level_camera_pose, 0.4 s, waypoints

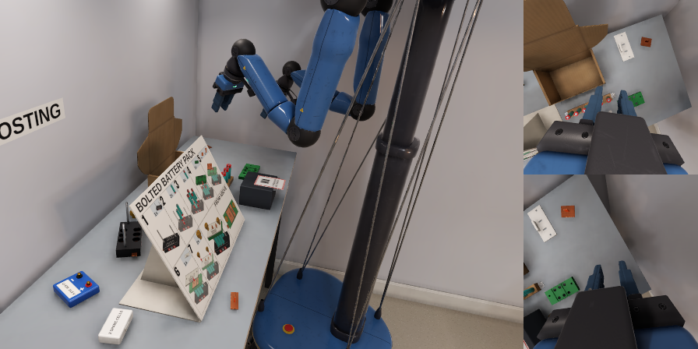R 66 468 1568, -36 91 21, 51 0 86, 30. L -110 369 1271, -31 90 30, 67 -2 74, 30. Base. Camera 652, 4 44 90, 100 -10 0
R517617642464591521551500586030 L472592568469590530567498574030 B500500500

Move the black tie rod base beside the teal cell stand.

R516617642 L453601533480597516531491595030
